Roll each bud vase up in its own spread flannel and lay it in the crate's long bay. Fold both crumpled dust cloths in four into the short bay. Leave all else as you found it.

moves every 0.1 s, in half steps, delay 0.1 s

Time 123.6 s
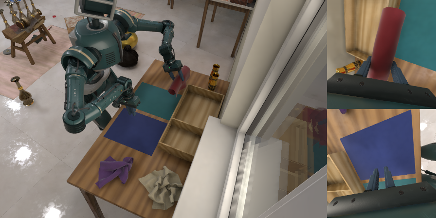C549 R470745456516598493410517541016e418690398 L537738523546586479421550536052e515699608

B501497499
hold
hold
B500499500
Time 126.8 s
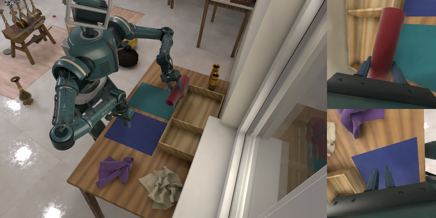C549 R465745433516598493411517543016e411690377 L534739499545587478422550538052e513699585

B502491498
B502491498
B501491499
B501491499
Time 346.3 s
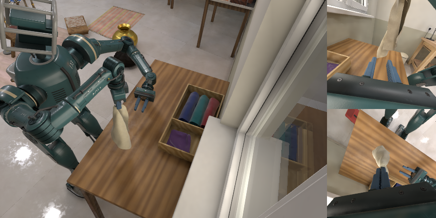C549 R461685417500600500459500591002e415648360 L479731451474521406404500526030e451708562

R506500500500476500500 L492502485498504501500
R506500500500476500500 L492504485
R506500502500476500500e503500505 L492502485498502499500
R504500501500474500500 L488502482498504501500
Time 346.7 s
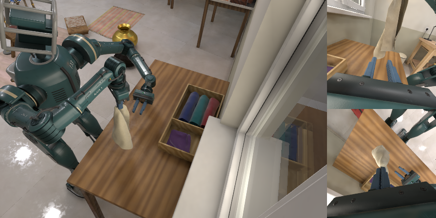C549 R462685417500600500443500582002e416649361 L477732448472519406404500528030e451710560

R504500501500474500500 L488502482498504501500
R506500500500476500500 L490502483498504499500
R506500500500476500500 L490502485498504499500
R506500502500476500500e499492504 L490502485498504501500
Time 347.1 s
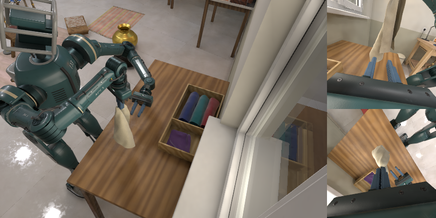C549 R464685417500600500429500570002e417650361 L475732444469518407405500532030e453712558

R506500502500476500500e495482505 L490502483498504501500
R506500500500474500500 L490502485
R504500499500474500500 L491502487498502499500
R504500499500476500500 L491502487498504501500
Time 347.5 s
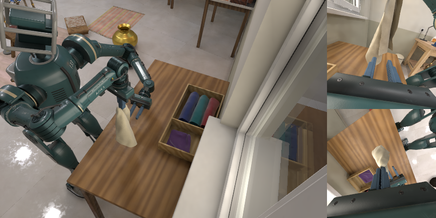C549 R465685417500600500418500557002e416648362 L473733441467516407406500533030e454714556

R506500502500476500500 L492502485
R506500502500476500500 L493502488498502499500
R506500500500474500500e503500505 L494502490498502499500
R506500500500476500500 L494502492
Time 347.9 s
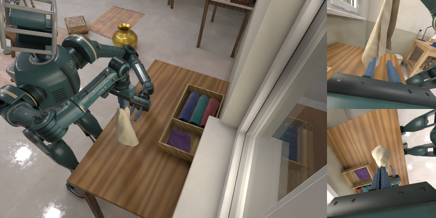C549 R466685417500600500408500539002e417650363 L471734438465515408407500536030e454716553

R504500501500476500500 L494500492500502500500
R504500501500476500500 L495500495
R506500500500476500500 L497500495500502500500
R506500500500478500500e497492503
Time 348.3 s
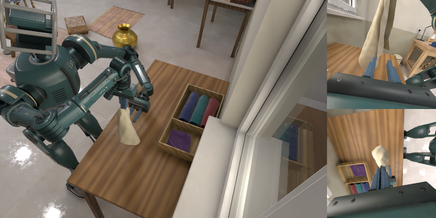C549 R467685417500600500403500524002e418650363 L470734437464515408407500537030e455717552

R504500501500480500500e493480504 L499500498
R502498501500486500500 L499500498
R502498501500490500500 L497500497498500501500
L499502498
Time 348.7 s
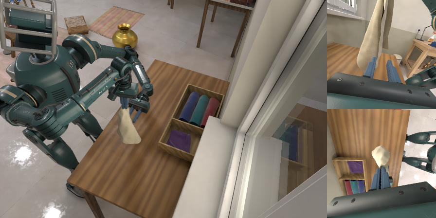C549 R468685417500600500401500512002e418648364 L470734436463514408407500537030e455717552

L501500498500500500500
R500500500
L500500500
L500502500500500500494
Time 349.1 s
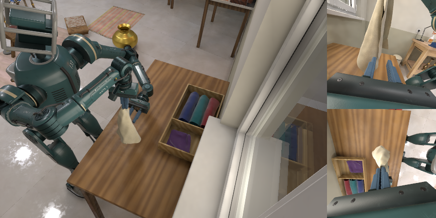C549 R468685417500600500401500510002e418648364 L470734436463514408407500537030e455717551

L501500498
L499500496500500500494
L499500489
L498502485
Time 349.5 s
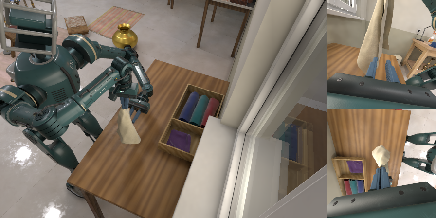C549 R468685417500600500401500510002e418648364 L470734435463514408407500537024e455718551

L498502483
L497502481
L496502478
L494502478
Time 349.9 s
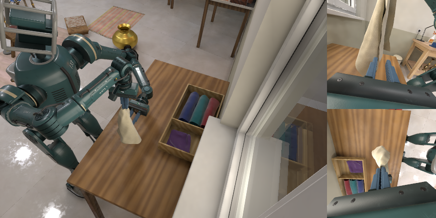C549 R468685417500600500401500510002e418648364 L469734431463514408407500537024e457719547

L493502479
L491502479
L491504479
L491502481
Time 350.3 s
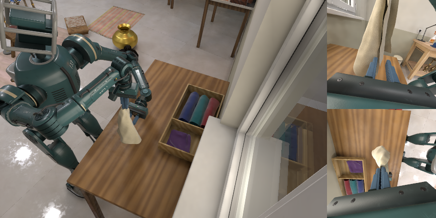C549 R468685417500600500401500510002e418648364 L468735427463514408407500537024e458720545

L494502484
L493502486
L495502488
hold
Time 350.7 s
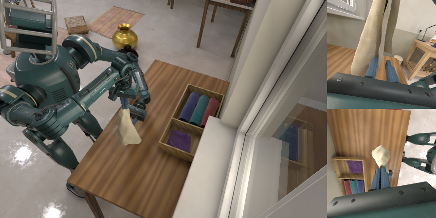C549 R468685417500600500401500510002e418648364 L466735423463514408407500537024e459722542

L499500498
hold
hold
hold
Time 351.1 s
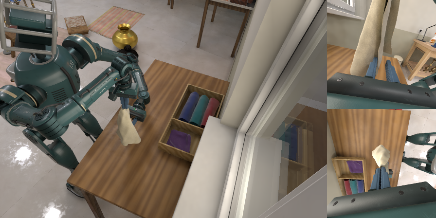C549 R468685417500600500401500510002e418648364 L466735422463514408407500537024e459722542

hold
hold
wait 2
L500500500500500500494
hold
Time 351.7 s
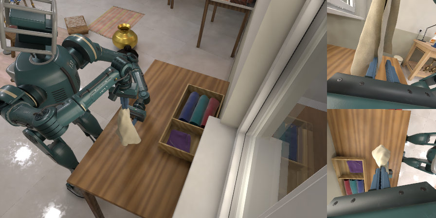C549 R468685417500600500401500510002e418648364 L466735422463514408407500537024e459722542

L500500500500500500494
L500500500500500500494
L500500500500500500494
L500500500500500500496
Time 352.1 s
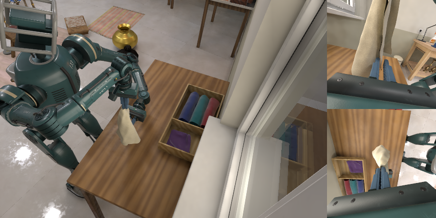C549 R468685417500600500401500510002e418648364 L466735422463514408407500537009e459722542

L500500500500500500497
hold
L500500500500500500497
hold
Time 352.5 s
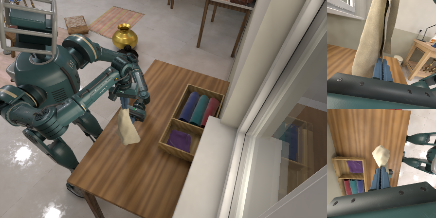C549 R468685417500600500401500510002e418648364 L466735422463514408407500537002e459722542

hold
L500500500500500500504
hold
hold
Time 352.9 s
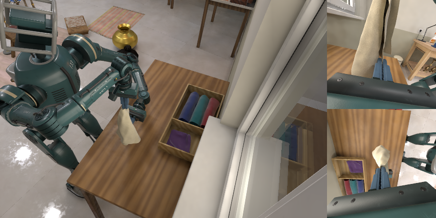C549 R468685417500600500401500510002e418648364 L466735422463514408407500537002e459722542

hold
hold
R499500498502500499500 L501500504502500499500
R497502497 L504500509505500497500
R497502497502502499500 L505498512509500496500
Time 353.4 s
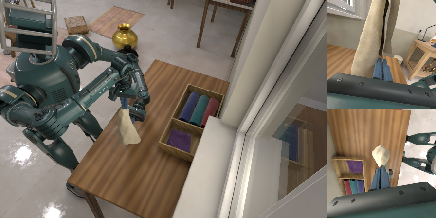C549 R468685417500600501401500511002e417649363 L466735423463515408407500537002e459720543

R495502496504502499500 L505496514511500497500
R493502494506504500500 L505496520514502495500e514462516
R494504492507504498500 L504496522517502492500
R492506492509504498500 L507492527519500491500
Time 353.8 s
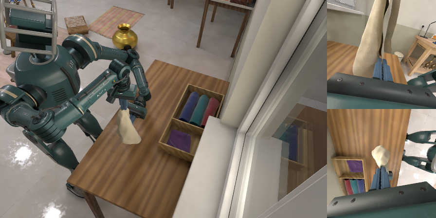C549 R467685416501600504401501513002e416650360 L467735427464524410407500538002e462713546

R490506491509504498500 L509492529521500491500
R490508491511504499500 L510490532523500492500
R492510492511504499500 L508488531525500490500
R489510493509504496500 L508488531525500490500
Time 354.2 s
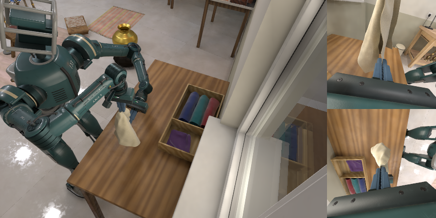C549 R465687414503599511401501516002e413653354 L469733433466541415407500537002e463703550

R489510493509506496500 L508486531523500490500
R491512494511506499500 L509486529523502490500
R491514494511504499500 L509484529525502490500
R491514494511504497500 L509484527525500490500
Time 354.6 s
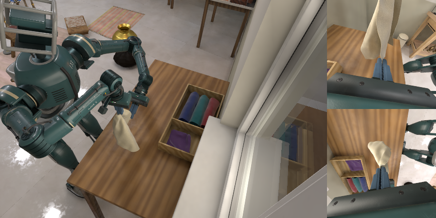C549 R463689413505598519402502520002e409656349 L470729439469558424407500537002e464695552

R491514495509506496500e478510475 L507484527523500490500
R490516497509504496500 L507482527523500490500
R492516498511504499500 L507480527525500490500
R492516498511504499500 L508480525525500490500
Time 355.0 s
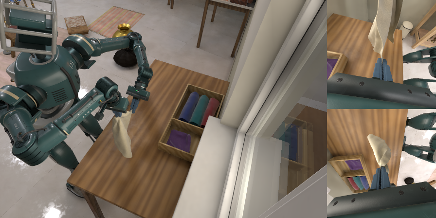C549 R461693412509596526403503523002e405659344 L472726446475572436407500537002e466689552

R492518498511506499500 L506480524523502490500
R492518500509506496500 L506480522523502490500
R492520500509504496500 L506480522525500490500
R493520502511504497500 L507478521525500490500
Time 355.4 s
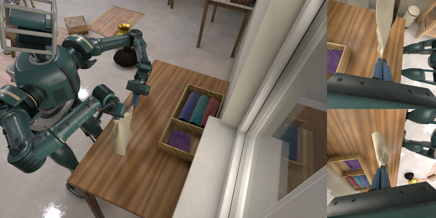C549 R459697412511594532404502527002e402663340 L473721451480584450407500538002e468683549

R493520502511506499500 L505478520523500490500
R493520502509506498500 L505476520523500490500
R493520504509504496500 L505476520523500490500
R494522507511504497500 L505476518525500490500
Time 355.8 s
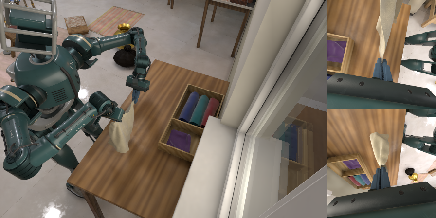C549 R458701412514591539405502531002e398668337 L474716455486593466407500537002e470678545

R496522507511504497500 L504476516525500490500
R496522507511504499500 L504476516523500490500
R496520507509506498500 L502476515522500489500
R496518507507504498500 L503478511521500491500
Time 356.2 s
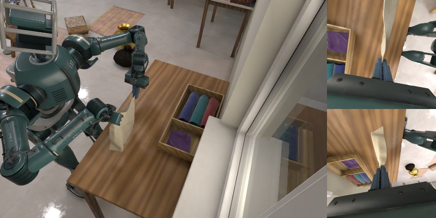C549 R457706414517587546406501534002e396672335 L475711459493598483407500537002e472672539

R496516507507504498500 L502482509519500493500e506472477
R498516506507504498500 L502484507516500494500
R498512506507502498500 L500486506512500495500
R498510506504502499500 L501490504509500496500
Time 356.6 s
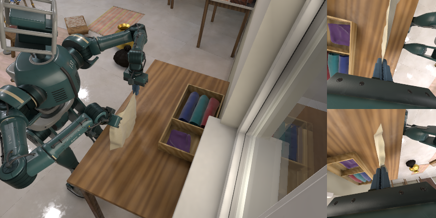C549 R456709415520585549407501537002e394675333 L476707460499600496407500537002e473667535

R499506504 L501494502507500498500
R499504502 L499496502
hold
hold
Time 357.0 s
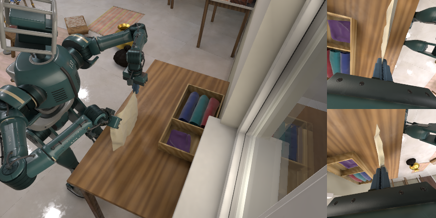C549 R456710416521584550407500537002e394676333 L476706461500600500407500537002e474666534

hold
hold
hold
hold
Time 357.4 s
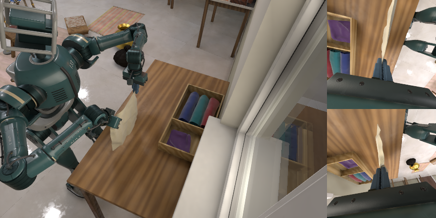C549 R456710416521584550407500537002e394676333 L476706461500600500407500537002e474666534

hold
hold
hold
hold
R502502499 L502504501
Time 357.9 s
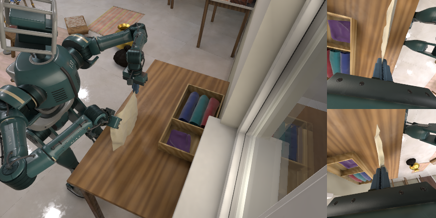C549 R456710416521584550407500537002e394676333 L476706461500600500407500537002e474666534

R502508499502500501500 L502508499
R504516499 L504514499
R507520498e500502500 L507520498
R511522497 L511524497
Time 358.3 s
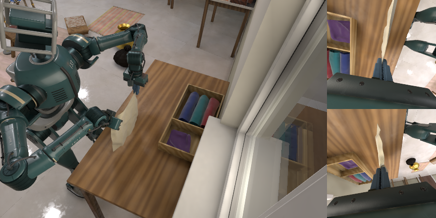C549 R457713415520584551407500537002e394677333 L476709461500600500407500537002e474668534

R516522496 L516524496
R519524493 L518522495
R521522491 L519522491
R521518491 L521518491
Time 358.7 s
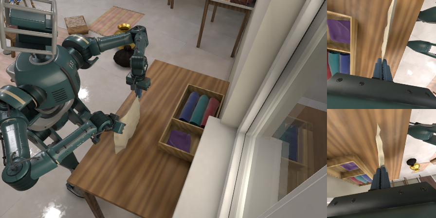C549 R461718414520584551407500537002e395679334 L480714460500600500407500537002e475670533

R523518492 L523518492
R523518492 L523518490
R523518490 L523518490
R522520489 L523520490
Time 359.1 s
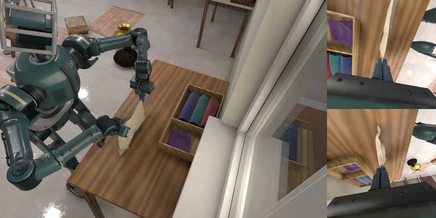C549 R466722412520584551407500537002e397681335 L485717458500600500407500537002e476672530

R521522491 L521522491
R521522491 L521522491
R521522491 L521520491
R521522491 L521520491
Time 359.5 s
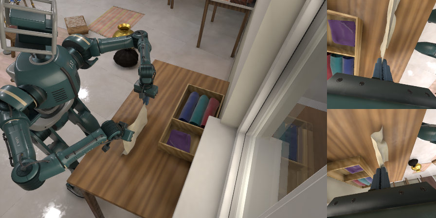C549 R470726410520583551407500537002e399684336 L490722456500600500407500537002e476674528

R521520491 L521520491
R521520491 L521522491
R519522491 L521522491
R519522491 L519522491e503504490
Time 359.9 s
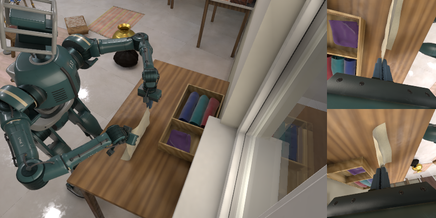C549 R475731408520583551407500537002e401686338 L495727454500600500407500537002e477677526

R521522491 L521520493e503502488
R521522493 L521520491
R521522491 L521522491
R521522491 L521522491
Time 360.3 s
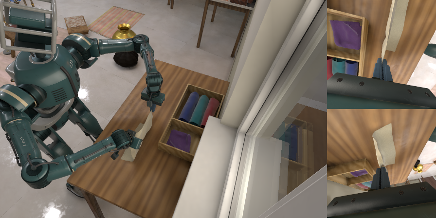C549 R479736407520583551407500537002e403688339 L499731452500600500407500537002e478678523

R521520491 L521522491
R521520491 L521522491
R521520491 L521520491
R521522493 L521520491
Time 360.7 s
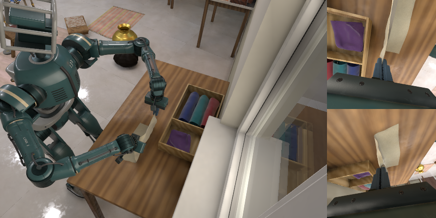C549 R483740405520583551407500537002e405690341 L503735450500600500407500537002e478680521

R519520491 L521520491
R519520491 L521520491
R521522491 L521522491501502498500
R519522493 L519520493
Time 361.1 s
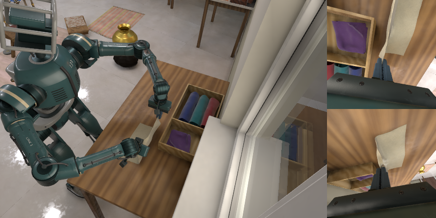C549 R488745403521583551407500537002e408693344 L508740448500600500407500538002e479682516

R516516494 L514518493500500500500
R512512495 L511512497
R507508496 L507508496
hold
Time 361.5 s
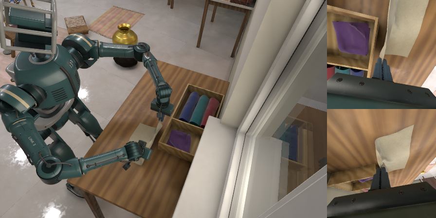C549 R491748402521583551407500538002e410695346 L511743447500600500407500538002e479684514

hold
hold
hold
hold
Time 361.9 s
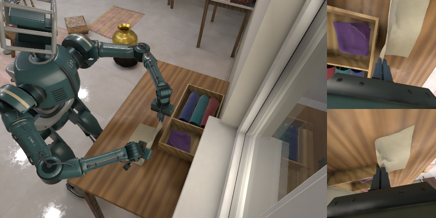C549 R491748402521583551407500538002e410695346 L511743447500600500407500538002e479684514

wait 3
R499502502498498501500 L498502501
R495504503496496501500e508492502 L493504504499500498500
R491504504494492500500e504490499 L488506507497502495500e497498518
R489506503492488500500e504492501 L483508508495502495500e498496524
R484508506488482499500 L479508509495500495500
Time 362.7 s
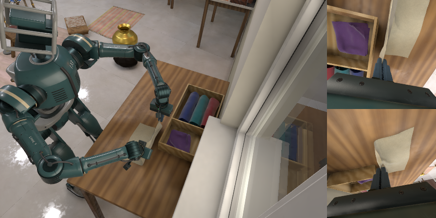C549 R490748402518585549406501533002e411693346 L509744448503600499408503538002e479684518

R481510507485480500500 L477510510496502493500
R481512507485480500500 L477512510494502492500
R481512509485482500500 L477512510494502492500
R481512509485480500500 L477512508496502493500
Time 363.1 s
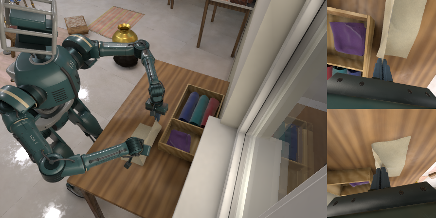C549 R486751404512590542402504520002e412692347 L504747450508600495408510539002e478685524

R481514507485480500500 L479514509496500493500
R484516506485480500500 L479516509494500492500
R486516507486482498500 L479518509494502492500
R486516507486482498500 L481516509494502492500
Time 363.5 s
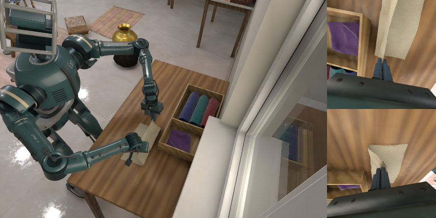C549 R482754406507594533400506505002e414691349 L499750452514599491409517539002e476686529

R484516506485482500500 L481518507494502492500
R484514506487482501500 L481518507496502493500
R486516507487480501500 L481518509496502493500
R486516507485480500500 L481518509494502492500
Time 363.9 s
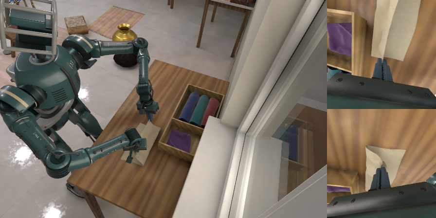C549 R479757407503597525401506491002e416691351 L495754454520597487411523540002e475689534

R486516507485482500500 L479518509494500492500
R484516506487482501500e511488511 L479516507494500492500
R484516504488482499500e511490511 L481518507494502492500
R488516505488484499500e508500510 L481520507496502493500
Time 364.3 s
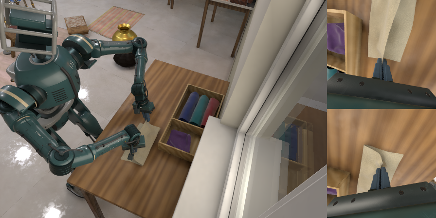C549 R476761408501599516403504478002e418690353 L492757455525595483413529539002e473690537

R488518505490486499500e508504510 L481520507496502493500
R488520505490486499500 L483522508496502493500
R491520504492488500500 L486524507496502493500
R491520504491488502500 L486524507495500495500
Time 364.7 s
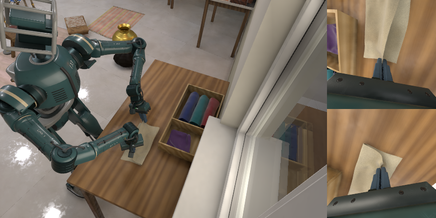C549 R473765409500600507406503466002e420690356 L487762457530593480415536539002e471694541

R491520504492488500500 L486524505495500495500
R491516504492490500500 L486522505497500495500
R493514502494492500500 L488520505497500495500e489524509
R496510501496494499500 L491516504e489526511
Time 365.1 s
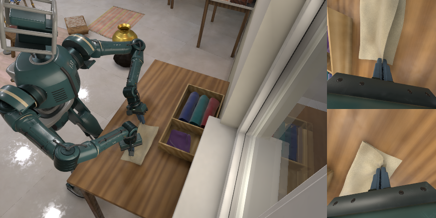C549 R471769410500600501409500459002e421691358 L484767458534591477417540538002e469698543

R498508501 L495510503499502498500e491518510
L498504501e495510505
R498504499
hold
